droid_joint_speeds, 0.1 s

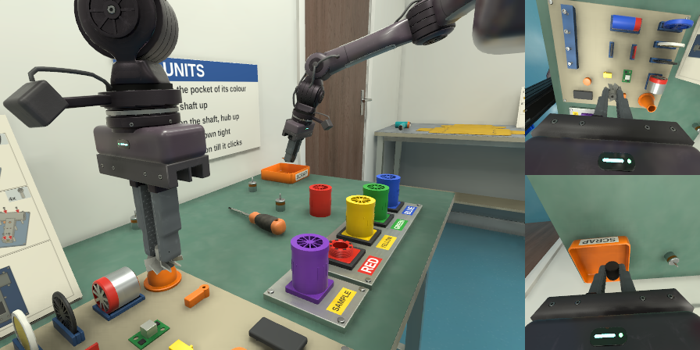R joints 71 53 -89 67 -53 -9 101, 623 -389 81, 34 0 -94, 0 100 0, 22. L joints 100 68 -119 122 -71 -7 52, 369 283 136, 0 0 -100, 100 0 0, 14. Torso joints 799. Base. Camera 111 451 281, 58 -77 -25, -81 -59 -4

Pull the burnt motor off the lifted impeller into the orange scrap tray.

[-0.24, -0.19, -0.04, -0.29, 0.29, 0.03, -0.11, 0.88, 0.00, 0.00, 0.00, -0.01, 0.00, 0.00, -0.01, 0.94, 0.000, 0.000, 0.000, 0.00]
